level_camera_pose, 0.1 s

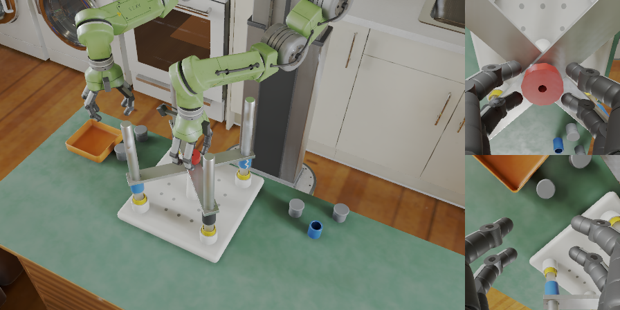R -294 862 947, 0 100 0, 94 0 33, 58, tips 18 -37 146, 18 37 147, -18 37 147, -18 -37 146. L -70 891 813, 0 100 0, 47 0 88, 44, tips 18 31 146, 18 -29 146, -18 -30 146, -18 29 146. Base. Camera 1081, 3 74 68, 100 -4 0
R426716487500600500594500533058t500500500i500500500m500500500r500500500 L483723453500600500547500588044t500500500i500500500m500500500r500500500 B500500500

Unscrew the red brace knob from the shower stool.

R427715487500600500594500533058 L483723453499600500575500567051t500503500i500496500m500497501r500503501
